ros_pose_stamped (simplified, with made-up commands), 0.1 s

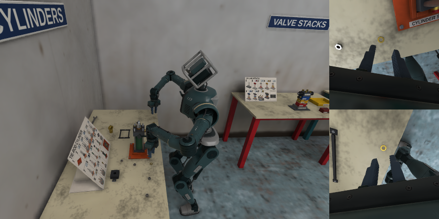R 349 -275 112, -1 0 -100, -86 -51 1, 25. L 392 251 87, -1 0 -100, -49 -87 1, 35. Base. Camera 445 1210 967, -11 -87 -48, -99 10 5
right_pose: {position: {x: 0.3488, y: -0.2747, z: 0.1123}, orientation: {x: 0.869, y: -0.494, z: -0.003, w: 0.001}}
right_gripper: {position: 0.0248}
left_pose: {position: {x: 0.3921, y: 0.2507, z: 0.0873}, orientation: {x: 0.967, y: -0.256, z: -0.003, w: 0.002}}
left_gripper: {position: 0.0355}
base: {forward: 0.0000, left: 0.0000, turn_left: 0.000}

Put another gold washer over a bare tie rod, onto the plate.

right_pose: {position: {x: 0.3488, y: -0.2744, z: 0.1125}, orientation: {x: 0.869, y: -0.494, z: -0.003, w: 0.001}}
left_pose: {position: {x: 0.3917, y: 0.2485, z: 0.0575}, orientation: {x: 0.967, y: -0.256, z: -0.003, w: 0.002}}
base: {forward: 0.0001, left: 0.0000, turn_left: 0.000}
